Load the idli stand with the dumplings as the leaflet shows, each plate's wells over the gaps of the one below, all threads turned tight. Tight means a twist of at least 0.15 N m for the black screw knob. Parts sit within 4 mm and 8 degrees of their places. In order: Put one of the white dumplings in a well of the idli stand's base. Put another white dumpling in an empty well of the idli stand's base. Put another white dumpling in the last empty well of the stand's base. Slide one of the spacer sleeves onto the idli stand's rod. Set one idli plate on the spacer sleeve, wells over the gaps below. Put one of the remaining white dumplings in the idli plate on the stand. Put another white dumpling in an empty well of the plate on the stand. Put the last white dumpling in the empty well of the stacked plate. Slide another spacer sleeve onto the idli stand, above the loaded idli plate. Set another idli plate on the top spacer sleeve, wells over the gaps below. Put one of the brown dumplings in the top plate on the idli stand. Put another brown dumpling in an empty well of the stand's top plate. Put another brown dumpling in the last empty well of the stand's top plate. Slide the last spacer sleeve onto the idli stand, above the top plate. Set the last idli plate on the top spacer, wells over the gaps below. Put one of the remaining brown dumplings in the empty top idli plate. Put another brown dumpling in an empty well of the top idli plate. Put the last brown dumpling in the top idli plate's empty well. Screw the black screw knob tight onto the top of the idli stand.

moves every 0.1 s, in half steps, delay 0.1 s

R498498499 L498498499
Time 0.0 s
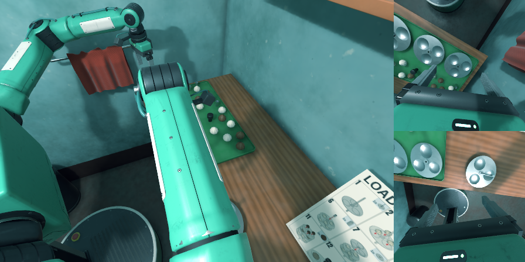C548 R483602324500600500561500421110e503562234 L438612451500600500438500578110e345572452

B500499496
B499497485
B498493471
B498490457
R502500492 B497488445
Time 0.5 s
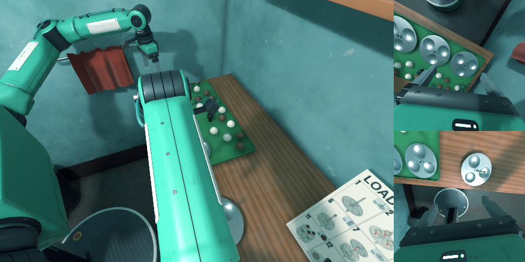C548 R485601315500600499556500417110e501562226 L448612445500600500443500582110e353572451

B496486437
B496484431
B496484428
B496484428
B496485432
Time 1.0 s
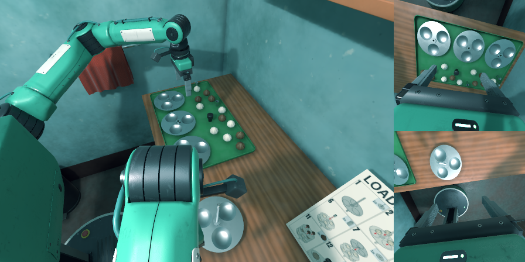C548 R489602275499600500534500406110e483562187 L486612409500600500465500594110e393572441

B496486440
B497489450
B498492462
B499495476
hold
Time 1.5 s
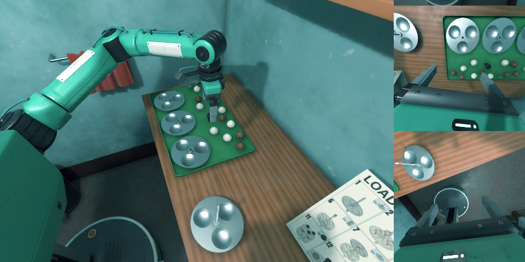C548 R485602244499600500516500401110e460562157 L507612377500600501484499599110e425572424

hold
hold
hold
hold
hold
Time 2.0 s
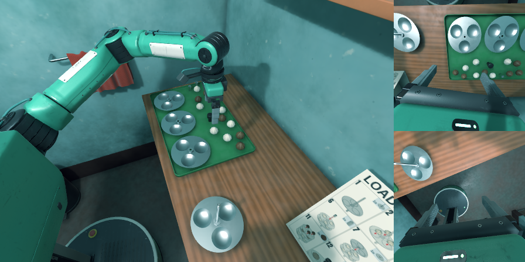C548 R485602244499600500515500401110e458562155 L508612377500600500484500599110e427572423

hold
hold
E510500
E535500
E568500
E598500
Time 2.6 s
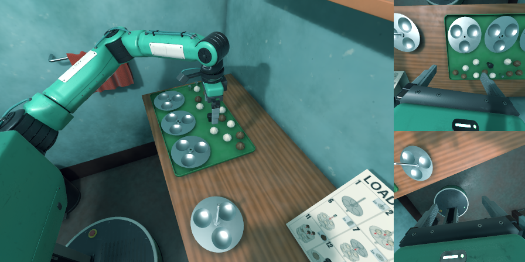C548 R485602244499600500515500401110e458562155 L508612377500600500484500599110e427572423

E615500
E614500
E594500
E561500
hold
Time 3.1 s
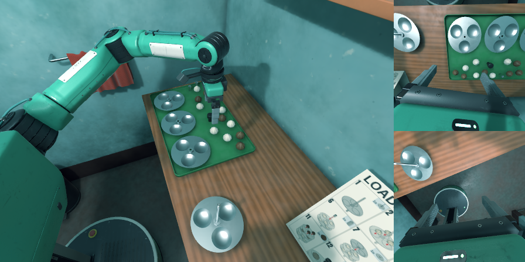C548 R485602244499600500515500401110e458562155 L508612377500600500484500599110e427572423

hold
hold
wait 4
L500498500
L506500502501500496500
L515504507502500488500
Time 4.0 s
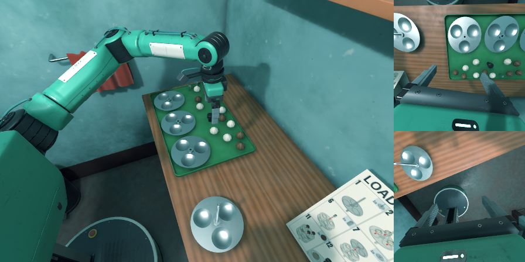C548 R485602244499600500515500401110e458562155 L508612377500600500484500599110e427572423

L522504511503498484500
L531504516504498480500
L540504520506500474500
L549504525507502467500
L557498529508502462500
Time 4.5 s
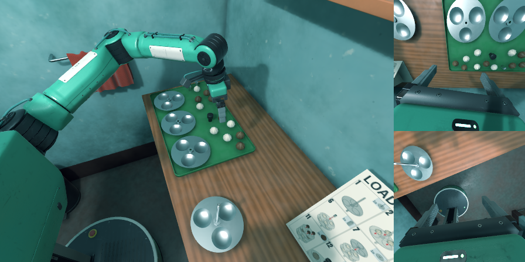C548 R485602244499600500515500401110e458562155 L516614380516599504484499599110e426574424

L561492530509504458500e490508509
L565486531511508455500e485508511
L567476532515510450500e484512513
L567466529516514446500e483516514
L563456524519520443500e482520516
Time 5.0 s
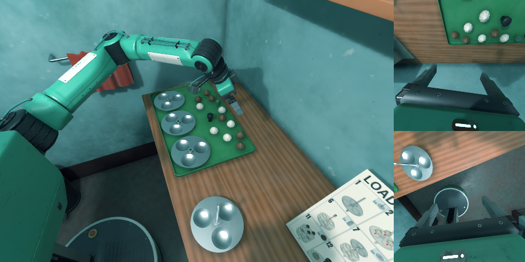C548 R485602244499600500515500401110e458562155 L534611389553584511488495599110e422576428

L557446519522524443500e477522518
L550436508526530441500e479520516
L542430496533534442500e480520515
L533426486540538442500e485520511
L525426476550540446500e487518510
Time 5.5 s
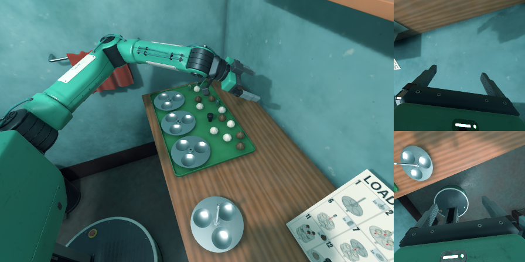C548 R485601244499600500515500401110e458562155 L549597393590543507505474596110e416581432

L516430469559540448500e496516505
L509440461567540451500
L502452454572540454500
L494468448576540456500
L484490445577538460500
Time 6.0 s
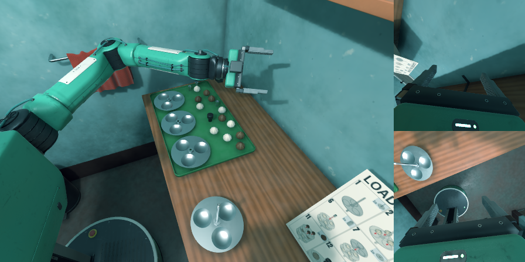C548 R485602244499600500515500401110e458562155 L554580384598501481513422561110e414585434

L476510444579538464500
L474530447581538468500
L470550454580536473500e506520499
L470566464579536477500e506524499
L468580479578534482500e506524499
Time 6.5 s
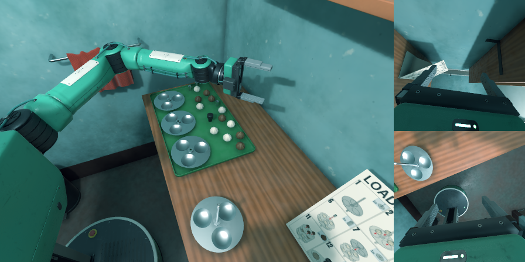C548 R485601244499600500515500401110e458562155 L548585369584500446492401489110e414590434

L468588492577532486500e503516500
L469596506576530490500e507514498
L470596517570530494500e507516498
L471594528568528497500e507514498
L472590539565524500500e507512498
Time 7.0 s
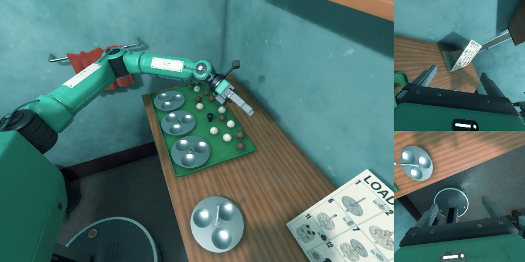C548 R485601244499600500515500401110e458562155 L540610369567535434468433432110e414594435

L474584546558522502500e507512498
L476576550553520505500e504510498
L478566552549516507500e504508498
L478556552545514506500e507508498
L480546549539512506500e506508499
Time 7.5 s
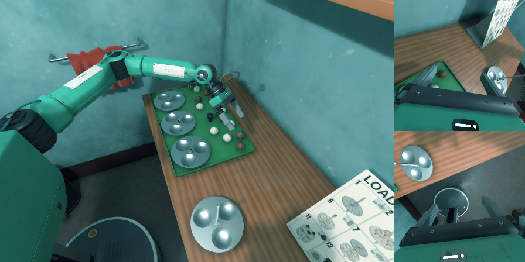C548 R485602244499600500515500401110e458562155 L534633382554569451453475415110e414597435

L483536546533510507500e507506498
L485528537526508506500e507504498
L488522529520506507500e507504498
L491514521515504504500e507502498
L493506512509502502500e506502499
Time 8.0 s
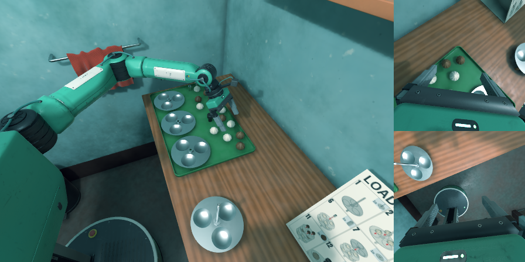C548 R485602244499600500515500401110e458563156 L530643393545583468446497416110e414599435

Le504502498
hold
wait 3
L497496497
hold
hold
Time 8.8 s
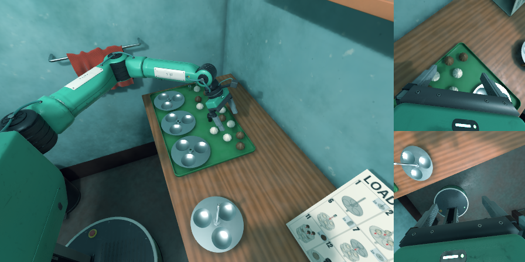C548 R485602244499600500515500401110e458563156 L529644395544585471445500416110e414599435

L500496497
hold
L498498499500500500497
L498510499
L500524497500500500497
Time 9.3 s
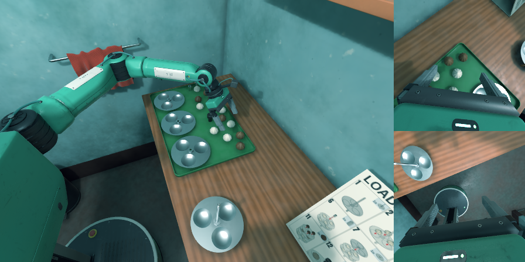C548 R485602244499600500515500401110e458563156 L529644395544585471445500416107e414599435

L501532496
L501532496500500500497
L499534494
L499534494501500498497
L500534497
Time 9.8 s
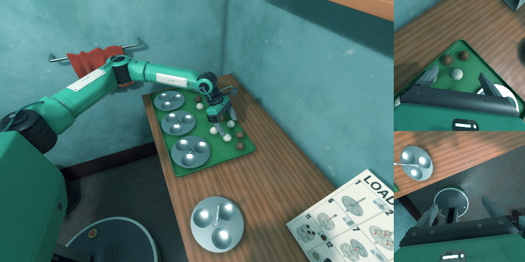C548 R485602244499600500515500401110e458563156 L530654394544585471445500416098e415602434

L500534497500500500497
L500540497
L500548497500500500497
L498542499
L497532500500500500497
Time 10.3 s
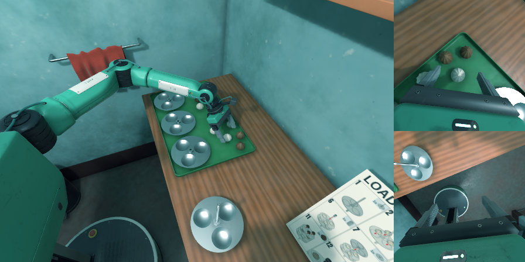C548 R485602244499600500515500401110e458563156 L530666393544585471445500416092e416606434

L497516500
L498506499500500500497
hold
L498498499501500498497
hold
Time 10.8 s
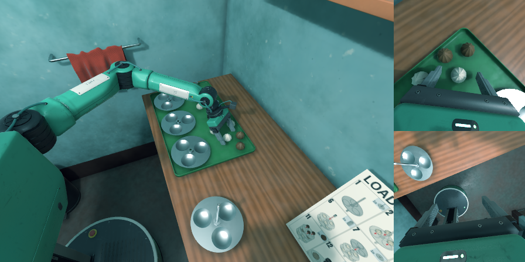C548 R485602244499600500515500401110e458563156 L530669393544585471445500416083e416608433

L497496500500500500497
hold
L498498499500500500497
hold
L498498499500500500497
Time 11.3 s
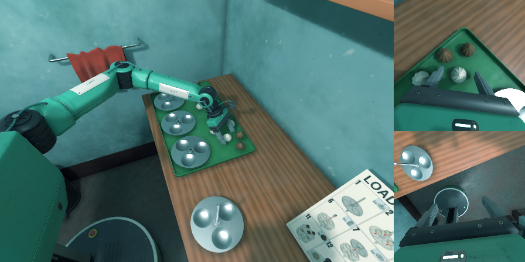C548 R485602244499600500515500401110e458563156 L530669393544585471445500416077e416608434

hold
L498496499500500500497
hold
L498498499500500500497
hold
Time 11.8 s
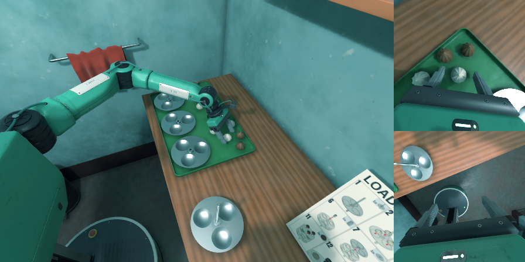C548 R485602244499600500515500401110e458563156 L530669393544585471445500416068e416608433

L498498499500500500497
hold
L498498499501500498497
hold
L498498499500500500497
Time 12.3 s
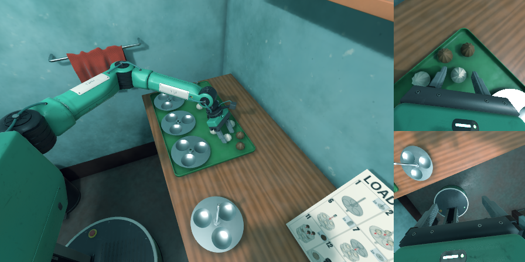C548 R485602244499600500515500401110e458563156 L530669393544585471445500416062e416608433

hold
L498496499500500500497
hold
L497498500500500500497
hold
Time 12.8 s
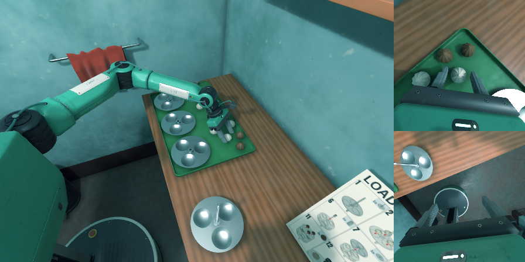C548 R485602244499600500515500401110e458563156 L530669393544585471445500416053e416608433

L498498499500500500497
hold
L498496499500500500497
hold
L498498499500500500497
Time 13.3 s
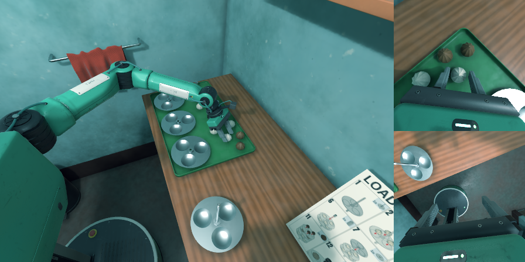C548 R485602244499600500515500401110e458563156 L530669393544585471445500416047e416608433

hold
L498498499500500500497
hold
L498498499501500498497
hold
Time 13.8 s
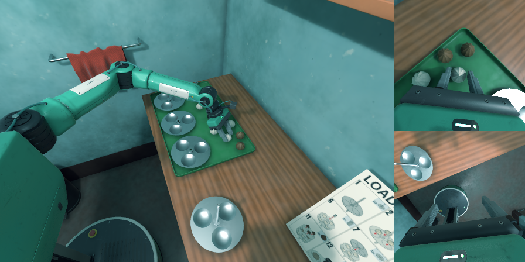C548 R485602244499600500515500401110e458563156 L530669393544585471445500416039e416608433

L496498499500500500497
hold
L498496499
L498480499500500500497
L500460497
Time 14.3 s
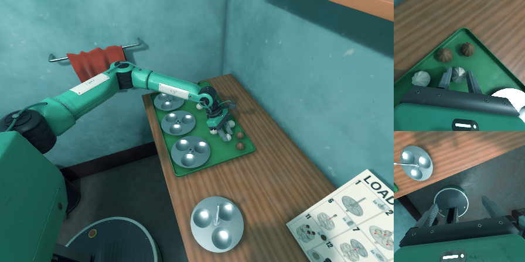C548 R485602244499600500515500401110e458563156 L530669393544585471445500416037e416608434

L494440485
L487428466500500500497e502468501
L479444441
L473470417
L467490405
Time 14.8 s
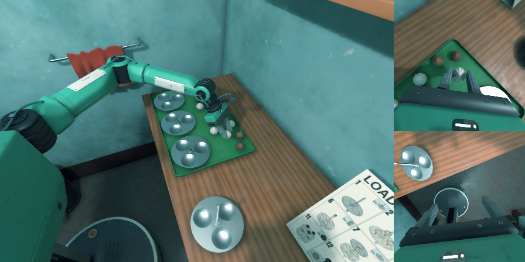C548 R485601244499600500515500401110e458562156 L527655384544585471445500416035e415602434

L467496402500500500497
L466498404
L467498405
L467498405e534494481
L466500404
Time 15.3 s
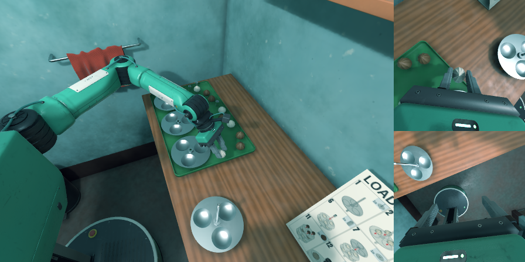C548 R485602244499600500515500401110e458562156 L518654358544585471445500416033e419601432

L466498404
L467500405500500500497
L467498405
L467498405e551498464
L467498405
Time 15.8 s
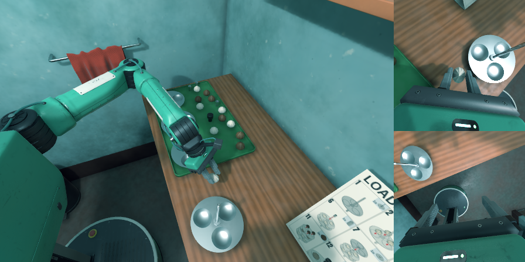C548 R485602244499600500515500401110e458562156 L509654331544585471446500416032e430601425

L466498404
L467498408
L469502415500500500497
L477512440
L486522467
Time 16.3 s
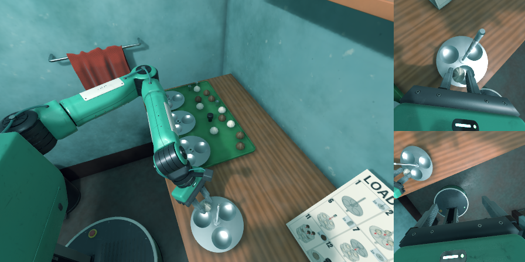C548 R485602244499600500515500401110e458563156 L501655307544585471446500416032e445602412

L493518489
hold
L497500500
Le500496500
hold
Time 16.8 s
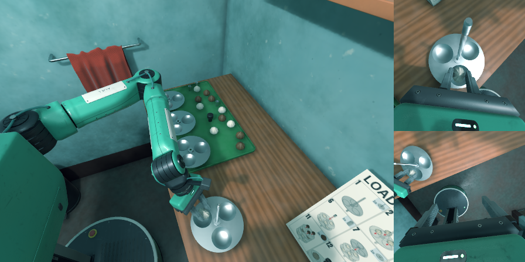C548 R485602244499600500515500401110e458563156 L500658304544585471446500416031e448605409

hold
hold
hold
L499496502
hold
L497498503
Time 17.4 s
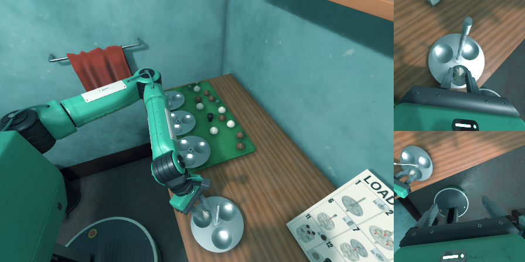C548 R485602244499600500515500401110e458562155 L500658304544585471445500416031e448604409

hold
hold
hold
L495512493
L492528491
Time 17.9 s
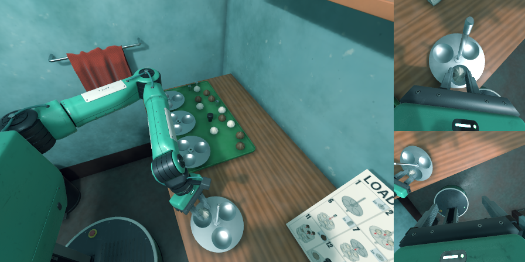C548 R485602244499600500515500401110e458562155 L500658305544585471446500416031e447604410

L494532492
L497526497500500500504
L497514500
L496502502500500500506
hold
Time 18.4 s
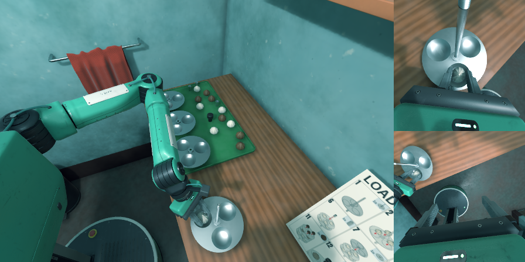C548 R485602244499600500515500401110e458562155 L499665303544585471445500416038e448608408

L499498502501500498509
hold
L496496502
L486482507
L479464519498502499503e482474524
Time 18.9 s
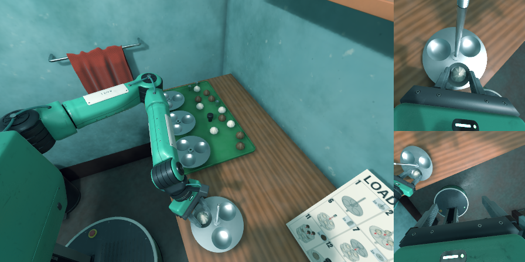C548 R485602244499600500515500401110e458562155 L499665303544585472445501416047e448608408

L477452543498512499500
L481454567499524502500
L495470587499530502500
L513488597500532500500
L521496600500530500500
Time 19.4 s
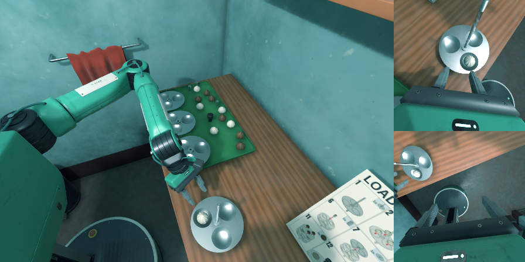C548 R485602244499600500515500401110e458562155 L496655320539585464431500427050e435601422

L523498600499530502500
L522498602500532500500
L521498600500532500500e457498524
L521498600500530500500
L521496600500530500500
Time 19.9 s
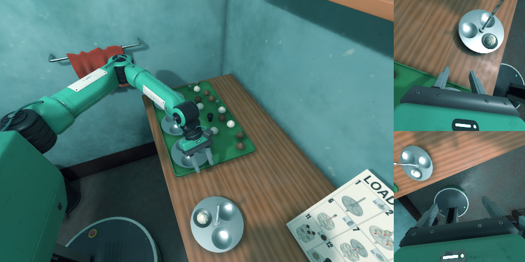C548 R485602244499600500515500401110e458562155 L503655348526585454413500450050e417601433

L521498600500530500500
L522498602501530498500
L521498600501532498500
L521496600500532500500
L521498600500530500500
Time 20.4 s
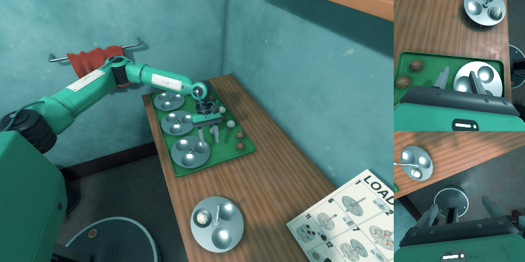C548 R485602244499600500515500401110e458562156 L509654376512584448403500477050e413603435

L521498600501530498500e530496486
L520498598503530500500
L520498589503526500500
L511512561503518500500
L506524531503510500500
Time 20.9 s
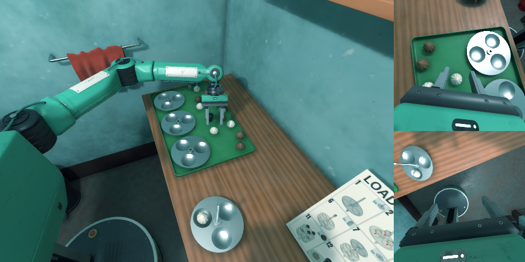C548 R485602244499600500515500401110e458562156 L514655402499584446400500502050e420604432

L502518510
L499504502
L498498499500500500500
hold
L498498499
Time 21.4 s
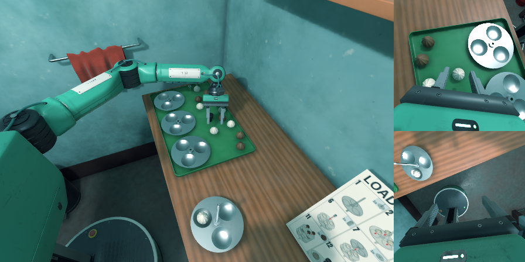C548 R485601244499600500515500401110e458562155 L515658405497585447400500506050e423605430

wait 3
L498496496
hold
L498498499
hold
hold
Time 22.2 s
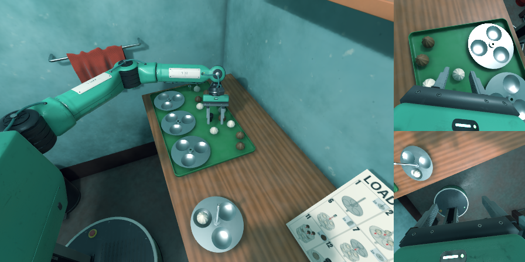C548 R485602244499600500515500401110e458562155 L515658405497585447400500505050e423605430

L494514498
L493530496
L494538498
L496538499
L498532499
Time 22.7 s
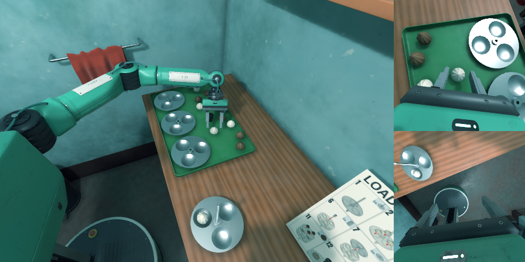C548 R485602244499600500515500401110e458562155 L514665404497585447400500505050e422607430

L498526499
L498512499
hold
hold
L497498497501500498497
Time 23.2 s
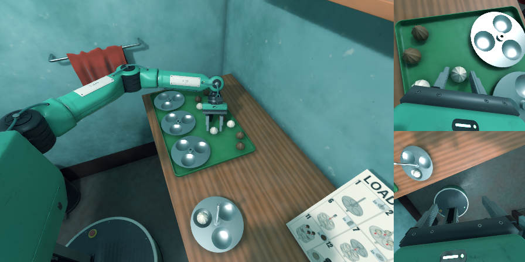C548 R485602244499600500515500401110e458562155 L514670404497585447400500505050e423610430

hold
L498498499
L498498499500500500497
hold
L498498499500500500497
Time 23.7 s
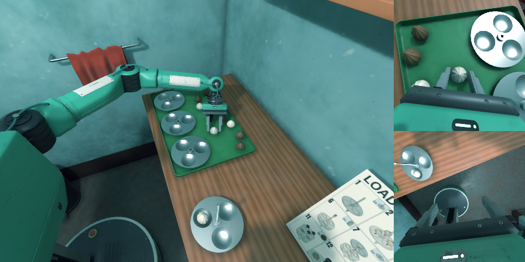C548 R485602244499600500515500401110e458562155 L514670404497585447400500506044e422610430

hold
L498496499500500500497
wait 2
L498486499500500500497
L498468499
L499446489
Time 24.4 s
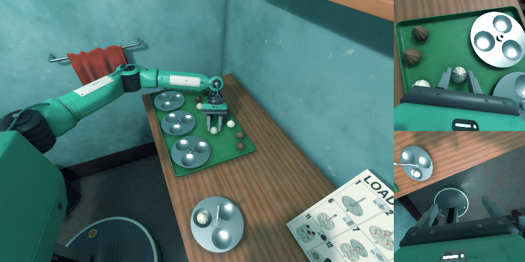C548 R485602244499600500515500401110e458562155 L514669404497585447400500506038e422609430

L500428472500500500497
L502436444
L505462419e518484491
L507486401500500500497e520490488
L508494397
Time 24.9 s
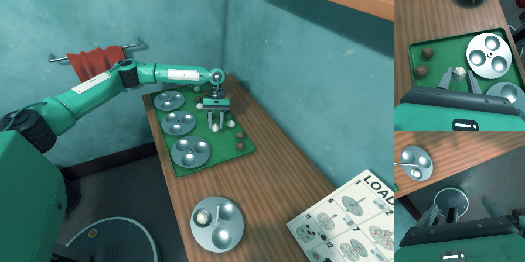C548 R485601244499600500515500401110e458562155 L515655393497585447400500505036e423604430

L506498399
L506496399
L506498399500500500497
L506498399
L505498397e542500468
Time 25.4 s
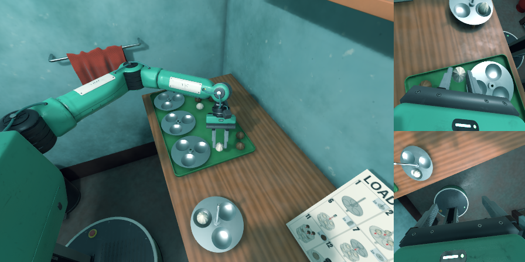C548 R485601244499600500515500401110e458562156 L517655365497585447400500505034e430604425

L506498399e541496466
L505500400
L504502399
L501504399
L499506398
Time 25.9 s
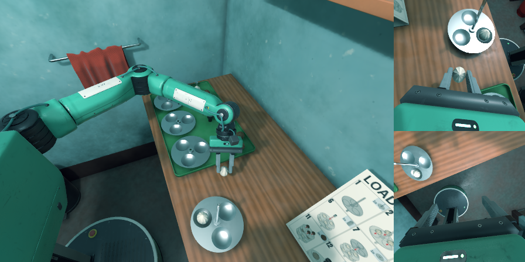C548 R485602244499600500515500401110e458562155 L519655337497585447400500506033e441604416

L498508402
L496508405e538502454
L496508421e530500460
L495504444e523500470
L497502469
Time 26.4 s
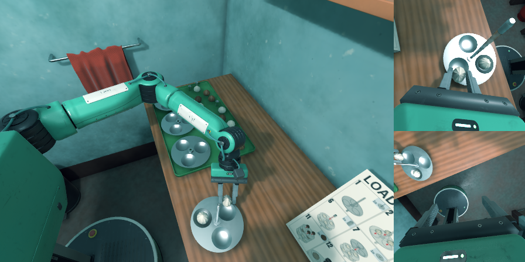C548 R485602244499600500515500401110e458562155 L519658312497585447400500506033e451605404

L499500489
hold
hold
L497498500
hold
hold
